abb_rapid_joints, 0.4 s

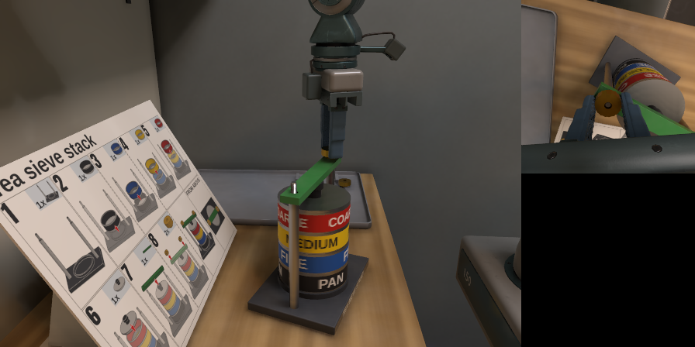R joints 15 -2 -1 124 0 57 147, 390 -91 208, 1 0 -100, -29 96 0, 29. Torso joints 476. Base. Camera 406 553 397, 14 -93 -34, -99 -14 -3
MoveAbsJ [14.7,-1.9,-0.9,124.4,0.3,57.0,147.3], vmax, fine, tool0;
g_MoveTo 29.2;
Set_torso [476.2];
Set_base [0.0,0.0,0.0];

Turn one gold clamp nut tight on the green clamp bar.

MoveAbsJ [14.7,-1.7,-0.8,124.3,0.3,57.6,148.2], vmax, fine, tool0;
g_MoveTo 40.2;
Set_base [-0.1,0.0,0.0];
